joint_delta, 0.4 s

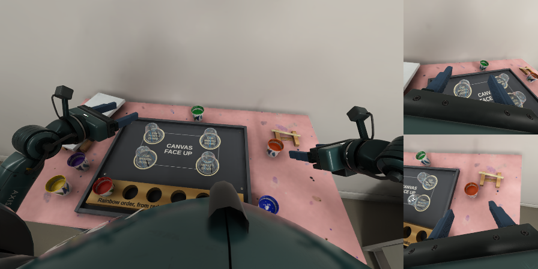R joints 1 64 -12 137 -134 66 28, 409 -251 157, 59 24 -77, 36 -93 0, 76. L joints -14 38 12 129 -126 44 -11, 465 281 202, 86 -38 -34, -41 -91 -1, 78. Torso joints 476. Base. Head 6 50. Camera 106 8 554, 64 7 -77, 11 -99 0

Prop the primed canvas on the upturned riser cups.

R499500500500499500500500 L545458543380857390299500 E500500
